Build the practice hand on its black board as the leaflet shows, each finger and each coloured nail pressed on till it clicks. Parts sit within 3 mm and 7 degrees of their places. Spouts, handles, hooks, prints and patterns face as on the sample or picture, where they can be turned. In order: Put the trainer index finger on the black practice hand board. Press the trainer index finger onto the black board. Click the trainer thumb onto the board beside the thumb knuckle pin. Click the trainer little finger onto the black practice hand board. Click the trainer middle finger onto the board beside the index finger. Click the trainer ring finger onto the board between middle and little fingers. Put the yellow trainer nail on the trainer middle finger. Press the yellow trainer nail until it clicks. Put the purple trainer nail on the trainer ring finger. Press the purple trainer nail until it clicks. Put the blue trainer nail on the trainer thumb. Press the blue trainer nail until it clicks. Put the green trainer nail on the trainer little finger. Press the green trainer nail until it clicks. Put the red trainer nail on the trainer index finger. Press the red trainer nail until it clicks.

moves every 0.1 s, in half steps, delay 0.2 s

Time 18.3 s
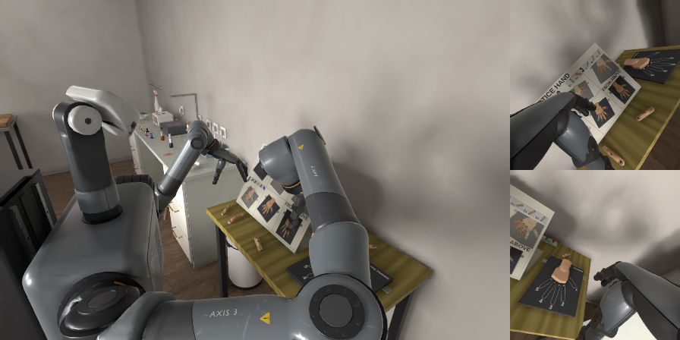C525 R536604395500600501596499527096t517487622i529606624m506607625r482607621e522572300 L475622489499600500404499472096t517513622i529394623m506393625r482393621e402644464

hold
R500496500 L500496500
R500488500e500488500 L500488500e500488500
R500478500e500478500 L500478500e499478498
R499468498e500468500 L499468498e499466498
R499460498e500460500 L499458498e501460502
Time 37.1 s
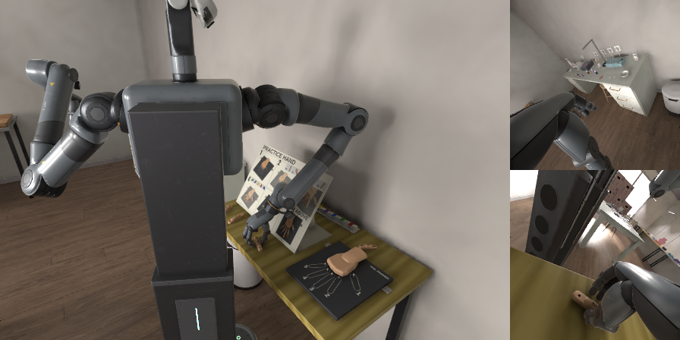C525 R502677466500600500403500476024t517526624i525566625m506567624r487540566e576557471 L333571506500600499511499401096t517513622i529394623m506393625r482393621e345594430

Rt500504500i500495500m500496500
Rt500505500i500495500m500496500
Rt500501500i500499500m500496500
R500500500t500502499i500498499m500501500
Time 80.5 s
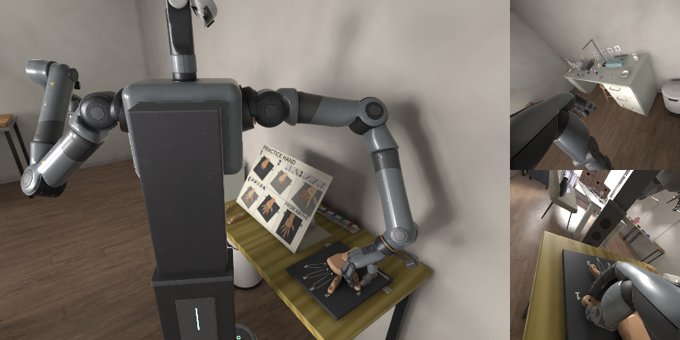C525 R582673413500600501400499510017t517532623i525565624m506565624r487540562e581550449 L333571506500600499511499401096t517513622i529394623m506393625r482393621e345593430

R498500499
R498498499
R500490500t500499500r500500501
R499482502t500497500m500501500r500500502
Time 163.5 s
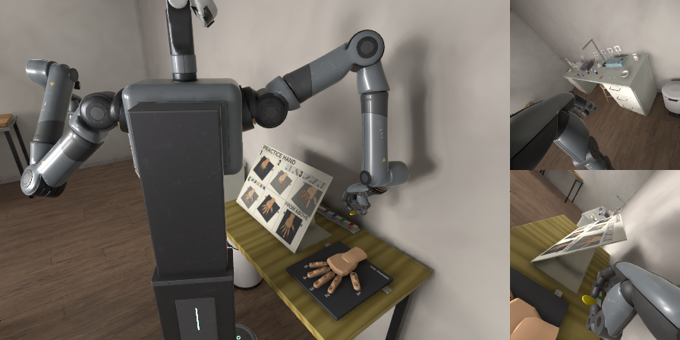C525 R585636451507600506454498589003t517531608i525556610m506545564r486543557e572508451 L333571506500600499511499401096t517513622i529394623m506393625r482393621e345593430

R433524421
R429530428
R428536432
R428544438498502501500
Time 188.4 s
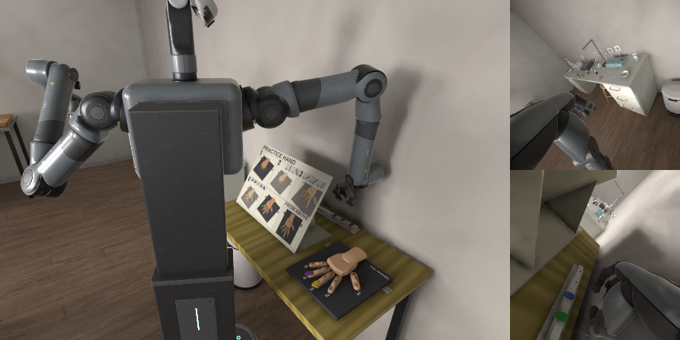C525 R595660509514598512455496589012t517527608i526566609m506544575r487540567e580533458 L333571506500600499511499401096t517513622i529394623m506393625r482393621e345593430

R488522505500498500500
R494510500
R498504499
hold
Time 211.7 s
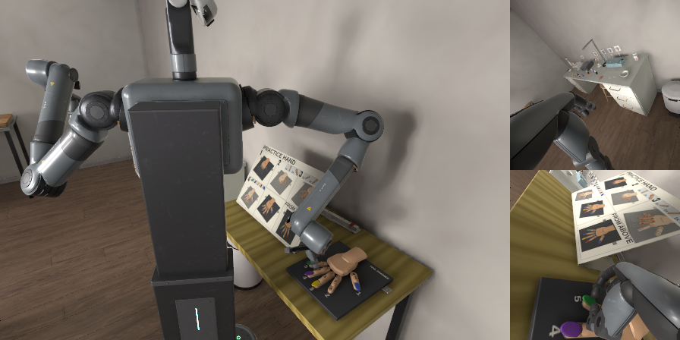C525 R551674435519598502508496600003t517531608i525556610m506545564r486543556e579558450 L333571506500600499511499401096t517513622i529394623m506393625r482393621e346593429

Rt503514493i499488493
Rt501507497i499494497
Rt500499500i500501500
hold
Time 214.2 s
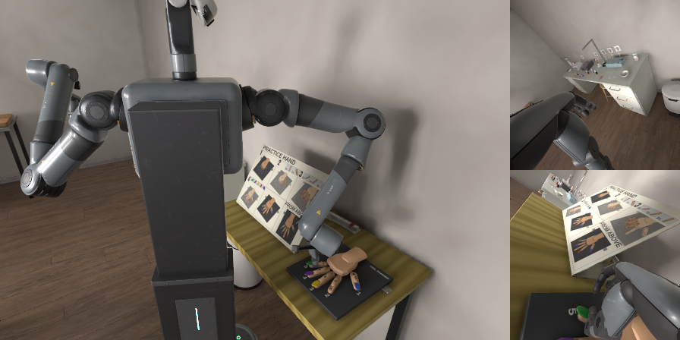C525 R551672440502599517509483598012t517527608i526566609m506544575r487540567e580557448 L333571506500600499511499401096t517513622i529394623m506393625r482393621e346593429

R499508502
R500508500
R501508498
R502510501
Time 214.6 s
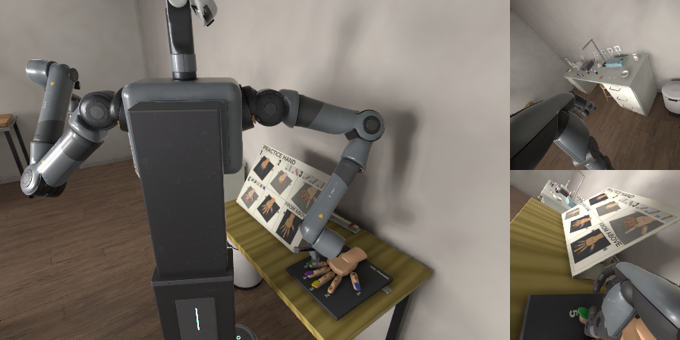C525 R551673440501598517509483598011t517527607i526566609m506544575r487540567e579558448 L333571506500600499511499401096t517513622i529394623m506393625r482393621e346593429

R502514501
R501518502
R501520502t500497503
R501524504t500495505
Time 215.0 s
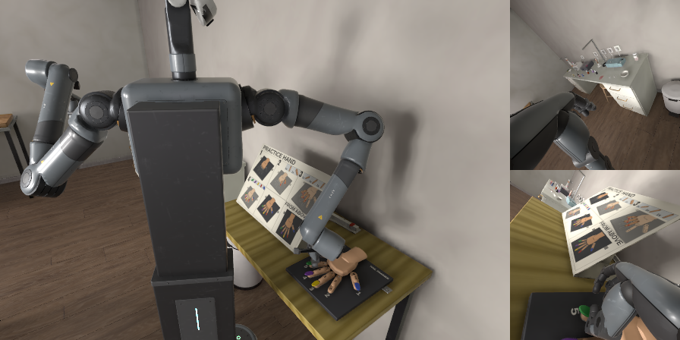C525 R551674439501599517509483598009t517530605i526566609m506544575r487540567e579559448 L333571506500600499511499401096t517513622i529394623m506393625r482393621e346593429

R500526506t500494506
Rt500492507
R502524509t500490508
R502524509504500499500t500489509
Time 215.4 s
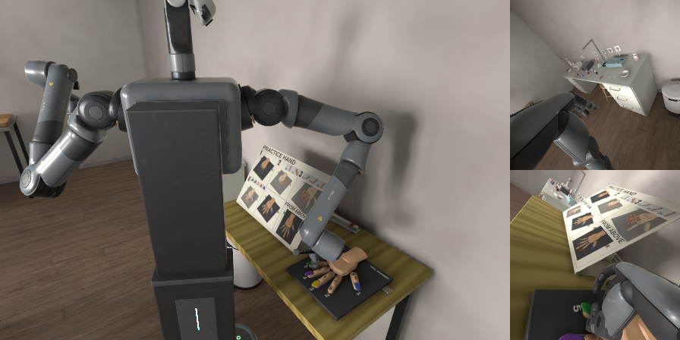C525 R551675439501599516509484598007t517532603i526566609m506544575r487540567e579559448 L333572506501600499511499401096t517513622i529394623m506393625r482393621e346593429

Rt501488509
R502522509t501487509
R502516509t501486509
R502508507t501485509
R500492506
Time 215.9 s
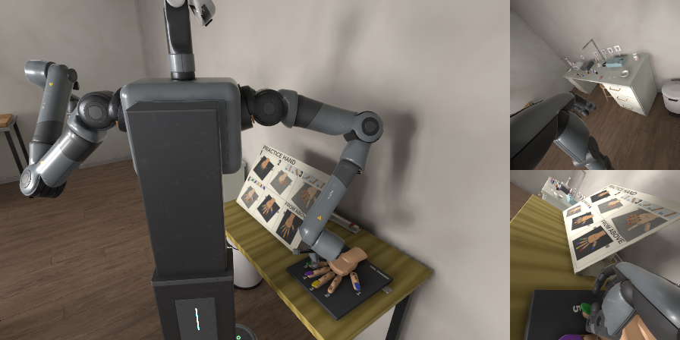C525 R551674439501599516509484598008t517530605i526566609m506544575r487540567e579559448 L332572506501600499511499401096t517513622i529394623m506393625r482393621e346593429

R501476502t500487507
R508466502502498499500t500491504
R515460506502494499500t499503498
R529456515501490498500t499509495
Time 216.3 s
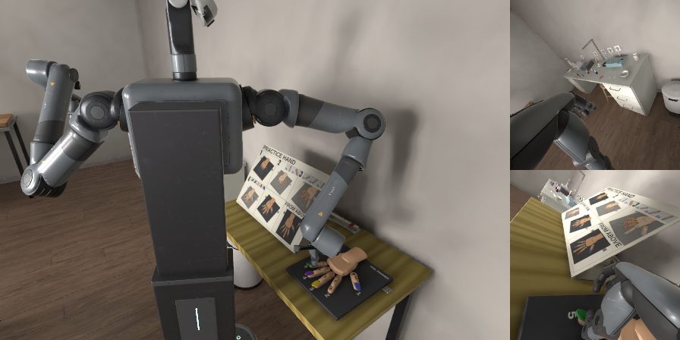C525 R551670440501599517508483598022t518517613i526566609m506544575r487540567e580554448 L333571506500600499511499401096t517513622i529394623m506393625r482393621e345593429

R545456523499486498500t499510495
R561464534497482495500
R568474544498480493500t500503498
R574484554496478491500
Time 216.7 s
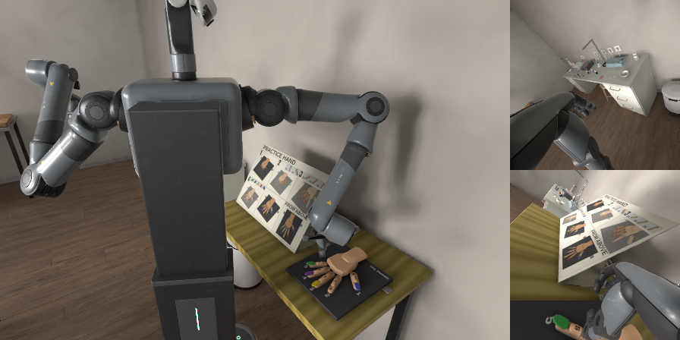C525 R559661444502599516499484599014t517525609i526566609m506544575r487540567e581539451 L333571506500600499511499401096t517513622i529394623m506393625r482393621e345593429

R576490563497478489500
R575496567497480489500
R571502572497482489500
R567506577497482489500
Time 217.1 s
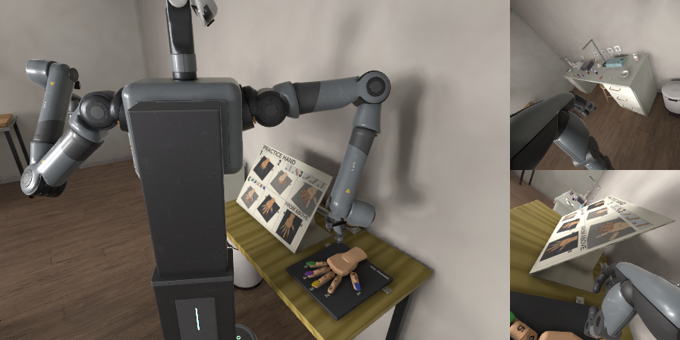C525 R575658456507599514482487598012t517527607i526566609m506544575r487540567e580529453 L333571506500600499511499401096t517513622i529394623m506393625r482393621e346593429

R565506579499482489500
R561508580499484489500
R557510579499484489500
R553514575498484491500
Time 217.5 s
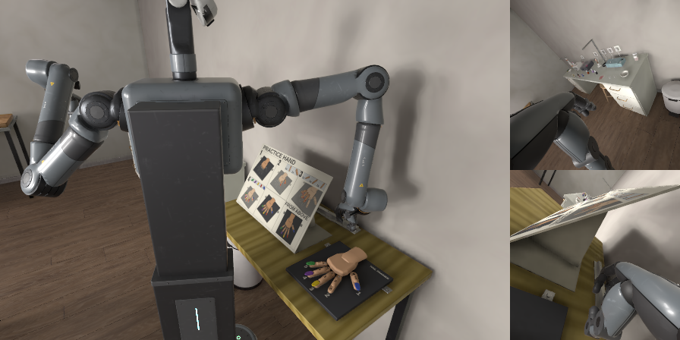C525 R590659473513598514468491594012t517526607i526566609m506544575r487540567e579527454 L333571506500600499511499401096t517513622i529394623m506393625r482393621e346593429

R548520572500484492500
R538526557500486494500
R528528539499490496500
R517524519501494496500
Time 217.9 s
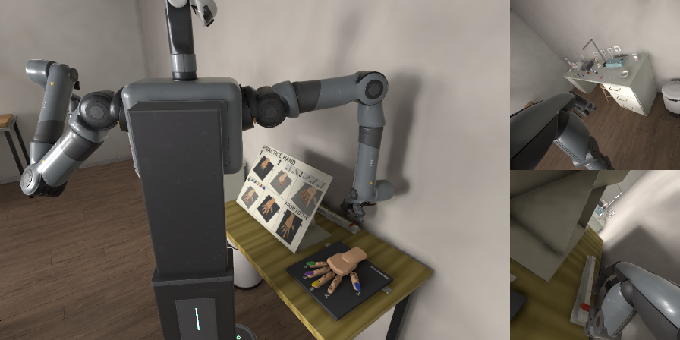C525 R602662489517597515457494590012t517526607i526566609m506544575r487540567e580534456 L333571506500600499511499401096t517513622i529394623m506393625r482393621e346593429

R509518507502496499500e499520510
R502510501
hold
hold
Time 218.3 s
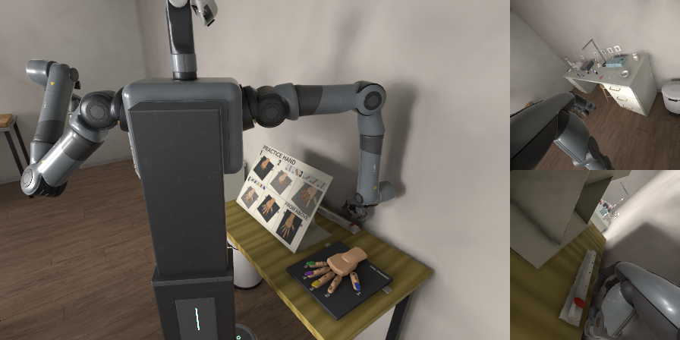C525 R605667493518597516453494588012t517526607i526566609m506544575r487540567e580539458 L333571506500600499511499401096t517513622i529394623m506393625r482393621e346593429

hold
R500500500i500501500
R500504500498498499500
R498510499499496498500
R498512499501494498500
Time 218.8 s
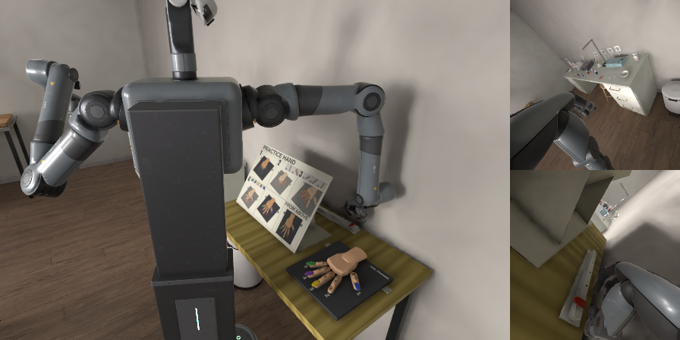C525 R605668493518597516452495588012t517527607i526566609m506544575r487540567e580539458 L333571506500600499511499401096t517513622i529394623m506393625r482393621e346593429

R500510500500494500500
R500512500
R498512499500498500500
R500510500500498500500
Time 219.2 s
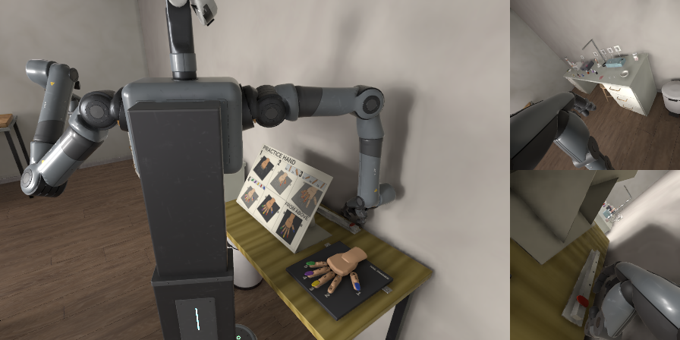C525 R605670493518597516449495586012t517527607i526566609m506544575r487540567e580542459 L333571506500600499511499401096t517513622i529394623m506393625r482393621e346593429

R500510500
R498510499
R500508500
R500508500
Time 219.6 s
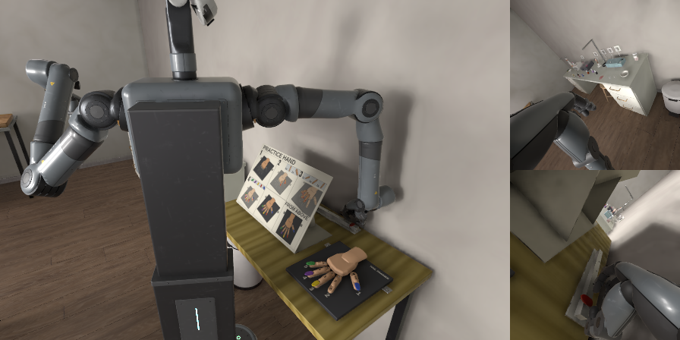C525 R604672493518597516448495585012t517527607i526566609m506544575r487540567e580544459 L333571506500600499511499401096t517513622i529394623m506393625r482393621e346593429

R500508500
R500510500
R500510500
R500508500
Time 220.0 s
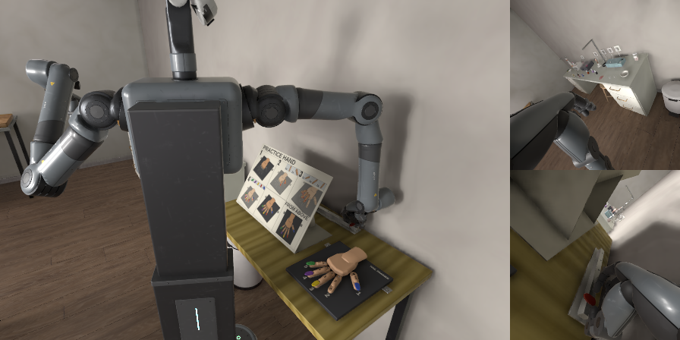C525 R605674493518597516448495585012t517527607i526566609m506544575r487540567e580546459 L333571506500600499511499401096t517513622i529394623m506393625r482393621e346593429

R500500500t500499501
Ri500500501
hold
hold
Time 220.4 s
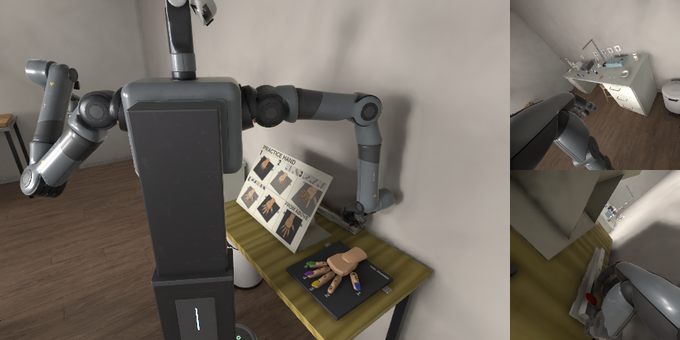C525 R604674493518597516448495585013t517526607i526566608m506544575r487540567e580546459 L333571506500600499511499401096t517513622i529394623m506393625r482393621e346593429

hold
Ri500501501
Rt500505500i499496500
hold
Ri499495500
Ri499495500
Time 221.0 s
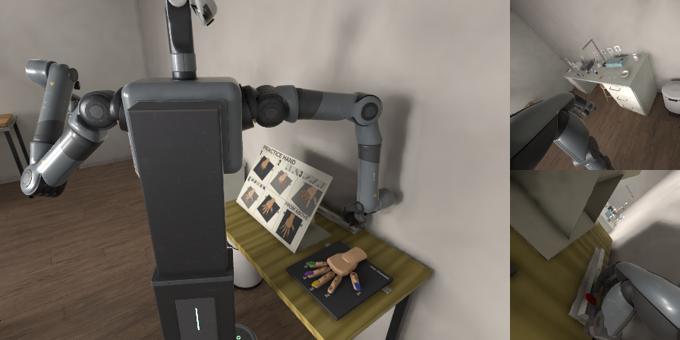C525 R604674493518597516448495585008t517529608i525563609m506544575r487540567e580546459 L333571506500600499511499401096t517513622i529394623m506393625r482393621e346593429

R500500500t500501500
Rt500501500i499496500
Rt500502500i499496500
Rt500503500i499496500
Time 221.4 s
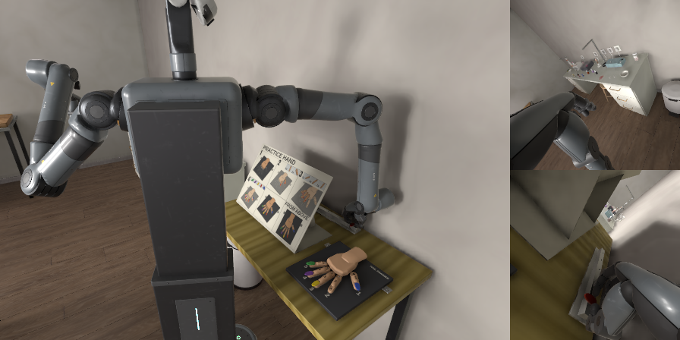C525 R604674493518597516448495585004t517531608i525558609m506544575r487540567e580546459 L333571506500600499511499401096t517513622i529394623m506393625r482393621e346593429

Rt501503498i500497498m500500499r500500499
Rt501503498m500500498r500500498
R500498500t501505498i499496498m500500497r500500497
R500490500i500495498m500500497
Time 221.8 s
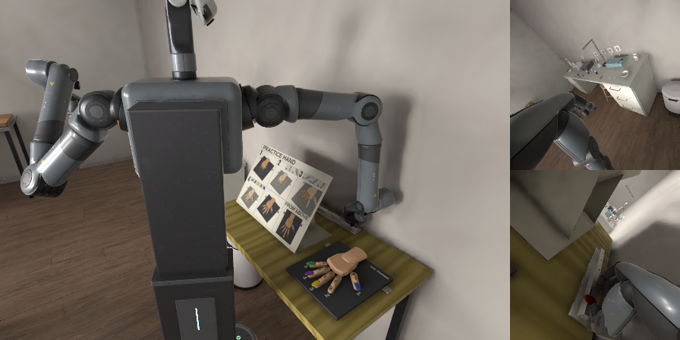C525 R604674493518597516448495585003t517532607i525557608m506544574r487540566e580546459 L333571506500600499511499401096t517513622i529394623m506393625r482393621e346593429

R500478500t501506498m500500497r500500497
R497470497t501507497i499494497m500500497r500500497
R491462489500498500500m500500497
R484458477m500500497r500500497
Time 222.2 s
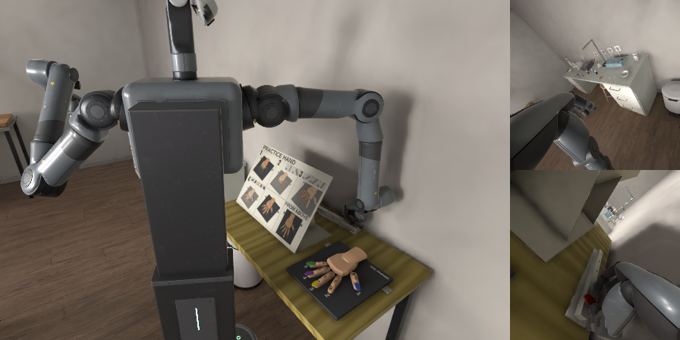C525 R604670493518597516448495585002t517532608i525557609m506544570r487541562e580542458 L333571506500600499511499401096t517513622i529394623m506393625r482393621e346593429

R477458458500498500500m500500497
R468462439500498500500
R461468424500496500500t502509497i499492496m500500497r500501498
R455474417t502510496i499491495r500501498
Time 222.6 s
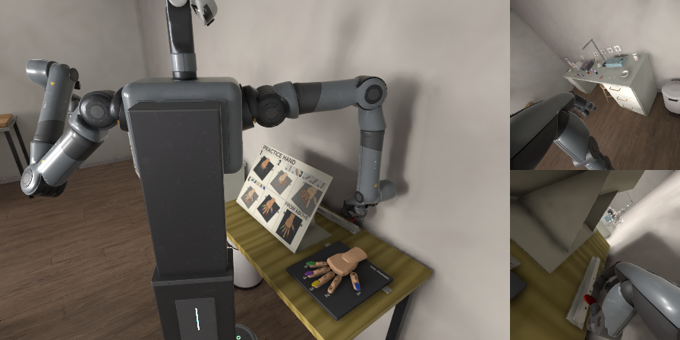C525 R599661484518597516447496585002t516532608i525557609m506544567r487541559e580531456 L333571506500600499511499401096t517513622i529394623m506393625r482393621e346593429

R454482412499496502500t502511495i499490494m500501498
R454488412499496502500t502512494i499489494r500501499
R454492412500496500500t503513494i499488493
R452494412500496500500r500501499
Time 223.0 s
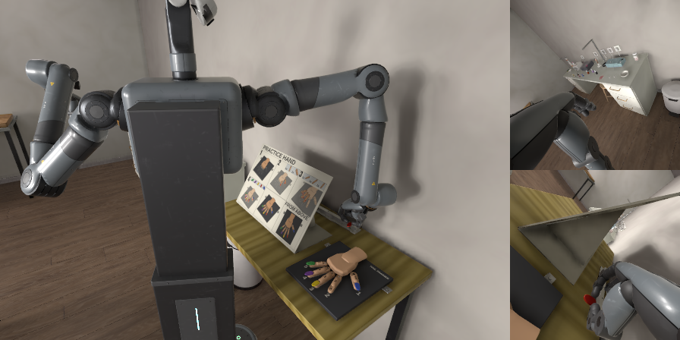C525 R589657465518597517444496583003t516532608i525557609m506545564r487542557e579526453 L333571506500600499511499401096t517513622i529394623m506393625r482393621e346593429

R452496412500494500500t502510495i499491495m500500499
R452498412t502508496i500493496
R450502413499496502500
R452504412499494502500
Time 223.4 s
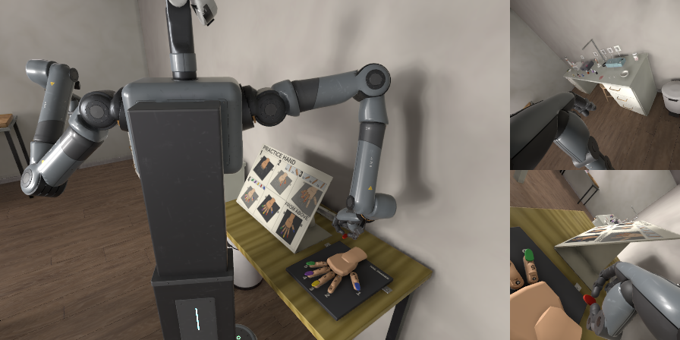C525 R579656446518597518442496581003t517532608i525557609m506545563r486543557e580528451 L333571506500600499511499401096t517513622i529394623m506393625r482393621e346593429

R452508414500494500500
R452512414500494500500
R453518416500494500500e505562481
R455526418499494502500
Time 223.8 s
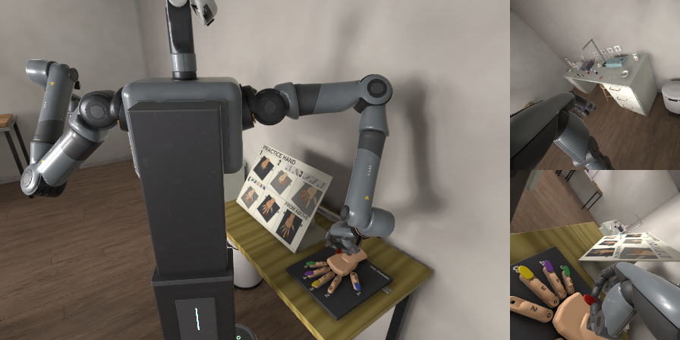C525 R568658427516597519438495578003t517532608i525557609m506545563r486543557e581537448 L333571506500600499511499401096t517513622i529394623m506393625r482393621e346593429

R461532431500494500500
R474534447498494499500
R483532464
R490524478498498499500
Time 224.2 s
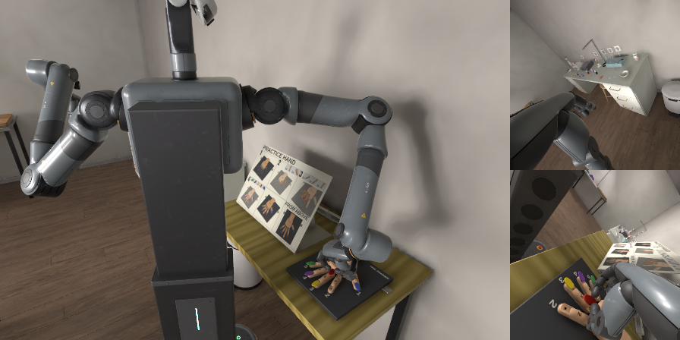C525 R560664412515597519435495576003t517532608i525557609m506545563r486543557e580551442 L333571506500600499511499401096t517513622i529394623m506393625r482393621e346593429

R494516490500498500500
hold
hold
hold
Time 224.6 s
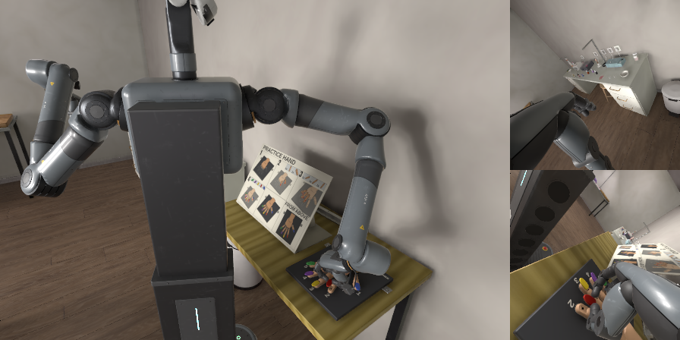C525 R558668409515597520434495575003t517532608i525557609m506545563r486543557e580556440 L333571506500600499511499401096t517513622i529394623m506393625r482393621e346593429

R502502499
R505506497
R507508498500498500500
R506510500
R504510499
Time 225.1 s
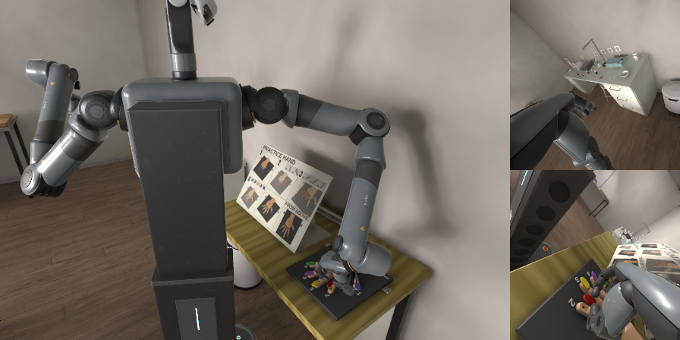C525 R559669409515597519434495575003t517532608i525557609m506545563r486543557e579556440 L333571506500600499511499401096t517513622i529394623m506393625r482393621e346593429

R502510501
R500510500
R500510500
R500508500
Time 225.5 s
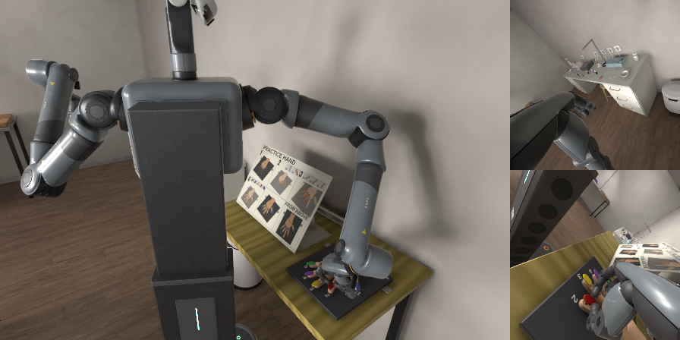C525 R560671409515597520433495574003t517532608i525557609m506545563r486543557e579558440 L333571506500600499511499401096t517513622i529394623m506393625r482393621e346593429

R500508500
R500508500
R500506500
R500506500t502509496
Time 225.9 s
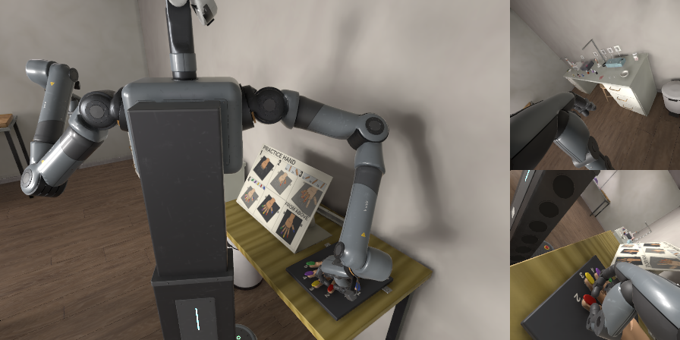C525 R560673409515597520433495574003t517532608i525557609m506545563r486543557e579560439 L333571506500600499511499401096t517513622i529394623m506393625r482393621e346593429

R500508500t502510496i499491495
Rt503512495i499490494
Rt503513495i499488494
Rt503514494i499487493
